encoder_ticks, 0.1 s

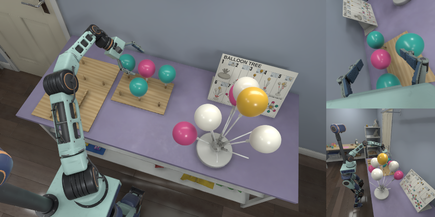R joints -34 57 -31 57 -22 69 127, 704 28 251, 23 -68 -69, -93 7 -37, 124. Torso joints 377. Base. Camera -66 -295 1225, 48 10 -87, 28 -96 5
1659,2694,1691,2702,1802,2838,3488,124,377,0,0,2048

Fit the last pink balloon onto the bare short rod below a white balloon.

1684,2728,1710,2671,1832,2789,3509,124,377,0,0,2048
